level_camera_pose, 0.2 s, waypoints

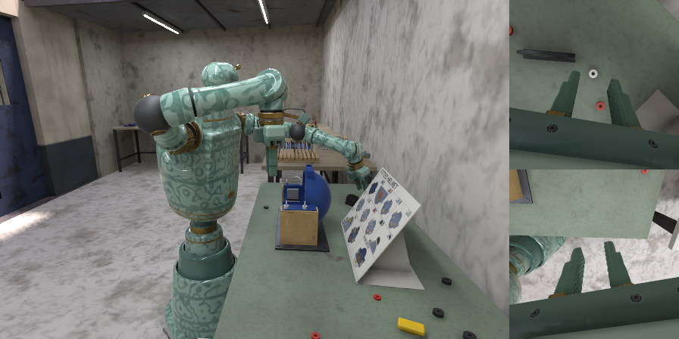R 41 197 737, 0 100 0, 15 0 -99, 27. L 499 441 1278, 36 92 15, 36 1 -93, 36. Base. Camera 1327, 0 26 97, 100 2 0
R510549434500600500515500401027 L625610570536592515536501407036 B500500500

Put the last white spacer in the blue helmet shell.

L628620570543590509521500402036
